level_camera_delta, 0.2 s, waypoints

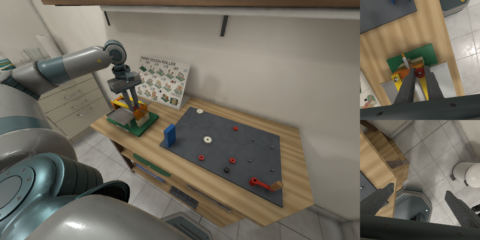R 560 361 9, 0 100 0, 29 0 -96, 128. L -237 388 490, 0 100 0, -65 0 -76, 22. Base. Head 29 44. Camera 546, 0 70 72, 100 0 0

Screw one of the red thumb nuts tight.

R500500500500499501500 L501501498499606500494 B500499500 E495500
